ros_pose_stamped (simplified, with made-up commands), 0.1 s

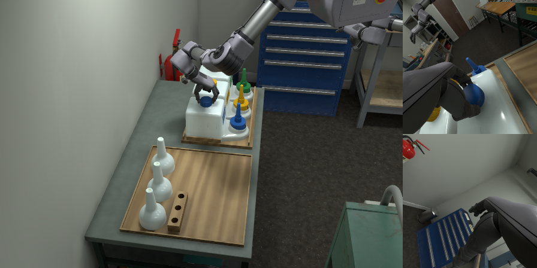R 309 -300 329, 56 -32 -77, 83 26 49, 96, tips 15 -12 123, 26 105 124, 5 106 125, -16 106 122, -40 102 103. L 256 457 196, 0 0 -100, 28 96 0, 44, tips 15 -17 124, 23 -76 125, 5 -77 125, -12 -43 56, -28 -40 51. Base. Camera -1146 997 1234, 73 -27 -63, -36 -93 -1
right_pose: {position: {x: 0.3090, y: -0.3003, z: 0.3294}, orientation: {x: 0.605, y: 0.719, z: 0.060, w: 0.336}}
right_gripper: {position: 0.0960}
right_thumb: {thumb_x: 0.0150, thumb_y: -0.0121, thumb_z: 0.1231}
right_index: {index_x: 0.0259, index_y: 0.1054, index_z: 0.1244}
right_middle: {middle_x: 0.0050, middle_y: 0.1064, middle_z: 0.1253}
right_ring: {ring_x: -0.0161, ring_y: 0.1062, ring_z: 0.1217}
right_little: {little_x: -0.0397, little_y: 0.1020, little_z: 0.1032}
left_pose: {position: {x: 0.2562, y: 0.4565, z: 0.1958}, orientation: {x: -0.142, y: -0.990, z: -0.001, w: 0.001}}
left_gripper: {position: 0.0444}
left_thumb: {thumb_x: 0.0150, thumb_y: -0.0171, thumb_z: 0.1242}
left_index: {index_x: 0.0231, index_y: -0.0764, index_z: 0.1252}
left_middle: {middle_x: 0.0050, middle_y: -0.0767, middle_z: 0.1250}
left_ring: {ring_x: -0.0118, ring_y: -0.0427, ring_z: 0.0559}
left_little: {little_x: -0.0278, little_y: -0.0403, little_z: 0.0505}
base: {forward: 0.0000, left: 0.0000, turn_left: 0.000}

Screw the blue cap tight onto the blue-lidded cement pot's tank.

right_pose: {position: {x: 0.3091, y: -0.3002, z: 0.3294}, orientation: {x: 0.605, y: 0.719, z: 0.060, w: 0.336}}
right_thumb: {thumb_x: 0.0150, thumb_y: -0.0120, thumb_z: 0.1231}
right_ring: {ring_x: -0.0161, ring_y: 0.1062, ring_z: 0.1218}
left_pose: {position: {x: 0.2561, y: 0.4565, z: 0.1978}, orientation: {x: -0.138, y: -0.990, z: -0.001, w: 0.001}}
left_gripper: {position: 0.0321}
left_thumb: {thumb_x: 0.0150, thumb_y: -0.0161, thumb_z: 0.1242}
left_index: {index_x: 0.0231, index_y: -0.0773, index_z: 0.1252}
left_middle: {middle_x: 0.0050, middle_y: -0.0777, middle_z: 0.1250}
left_ring: {ring_x: -0.0117, ring_y: -0.0428, ring_z: 0.0558}
left_little: {little_x: -0.0274, little_y: -0.0396, little_z: 0.0510}
base: {forward: -0.0001, left: -0.0002, turn_left: 0.000}
